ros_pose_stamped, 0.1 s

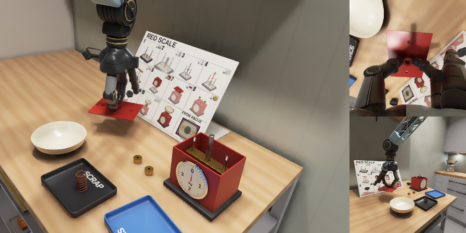R 772 -137 109, -1 1 -100, 99 16 0, 20, tips 0 -23 175, 30 103 173, 0 21 177, -30 105 172. Camera 72 -541 514, 84 25 -49, 34 -94 9
pose: {position: {x: 0.7716, y: -0.1374, z: 0.1094}, orientation: {x: -0.649, y: -0.761, z: -0.001, w: 0.004}}
gripper: {position: 0.0201}
thumb: {thumb_x: 0.0000, thumb_y: -0.0228, thumb_z: 0.1751}
index: {index_x: 0.0303, index_y: 0.1029, index_z: 0.1735}
middle: {middle_x: 0.0000, middle_y: 0.0206, middle_z: 0.1770}
ring: {ring_x: -0.0303, ring_y: 0.1049, ring_z: 0.1721}

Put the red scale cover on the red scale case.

pose: {position: {x: 0.7491, y: -0.1862, z: 0.1309}, orientation: {x: -0.680, y: -0.733, z: 0.000, w: 0.004}}
gripper: {position: 0.0054}
thumb: {thumb_x: 0.0000, thumb_y: -0.0095, thumb_z: 0.1704}
index: {index_x: 0.0303, index_y: 0.1079, index_z: 0.1700}
middle: {middle_x: 0.0000, middle_y: 0.0009, middle_z: 0.1690}
ring: {ring_x: -0.0303, ring_y: 0.1045, ring_z: 0.1723}
